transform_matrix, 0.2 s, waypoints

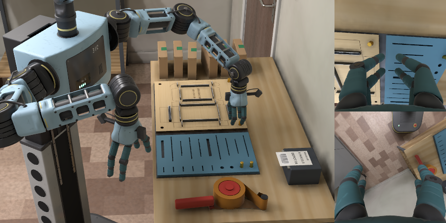R 439 -257 1167, 0 0 -100, 0 100 0, 112, tips 19 -66 131, 19 66 131, -19 66 131, -19 -66 131. L 485 413 892, 0 0 -100, 56 -83 0, 22, tips 19 19 131, 19 -19 131, -19 -19 131, -19 19 131. Base. Camera 1050 -1113 2056, -41 71 -57, 87 49 -2
right matrix: -1.000 0.001 -0.004 0.439 0.001 1.000 0.002 -0.257 0.004 0.002 -1.000 1.167; gripper: 0.112; thumb: 0.019 -0.066 0.131; index: 0.019 0.066 0.131; middle: -0.019 0.066 0.131; ring: -0.019 -0.066 0.131
left matrix: 0.827 0.562 -0.001 0.485 0.562 -0.827 0.002 0.413 0.001 -0.002 -1.000 0.892; gripper: 0.022; thumb: 0.019 0.019 0.131; index: 0.019 -0.019 0.131; middle: -0.019 -0.019 0.131; ring: -0.019 0.019 0.131
base: 0.000 0.000 0.000

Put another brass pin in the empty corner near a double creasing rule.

right matrix: -1.000 0.000 -0.003 0.438 0.000 1.000 0.001 -0.256 0.003 0.001 -1.000 1.168
left matrix: 0.826 0.563 0.000 0.484 0.563 -0.826 0.001 0.414 0.000 -0.001 -1.000 0.892; thumb: 0.019 0.018 0.131
base: 0.025 -0.045 0.029
